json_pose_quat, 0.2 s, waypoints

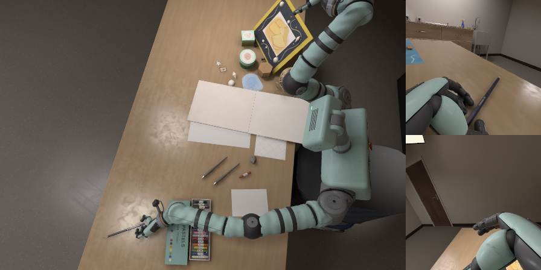R 455 -351 1275, 89 5 -46, 5 -100 -1, 81, tips 13 -10 103, 18 89 104, 3 90 105. L 907 424 760, 78 -13 -62, -17 -99 0, 15, tips 14 -20 90, 15 -59 92, 5 -37 62. Camera 592 469 1971, 10 -38 -92, -98 -20 -3
{"right": {"position": [0.455, -0.351, 1.275], "rotation": [0.019, -0.854, -0.017, -0.520], "gripper": 0.081, "thumb": [0.013, -0.010, 0.103], "index": [0.018, 0.089, 0.104], "middle": [0.003, 0.090, 0.105]}, "left": {"position": [0.907, 0.424, 0.760], "rotation": [0.036, 0.896, -0.078, 0.437], "gripper": 0.015, "thumb": [0.014, -0.020, 0.090], "index": [0.015, -0.059, 0.092], "middle": [0.005, -0.037, 0.062]}}

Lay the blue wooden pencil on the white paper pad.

{"right": {"position": [0.456, -0.350, 1.275], "rotation": [0.019, -0.854, -0.018, -0.520]}, "left": {"position": [0.908, 0.423, 0.757], "rotation": [0.036, 0.896, -0.077, 0.437], "gripper": 0.010, "thumb": [0.014, -0.024, 0.090], "index": [0.015, -0.055, 0.092]}}
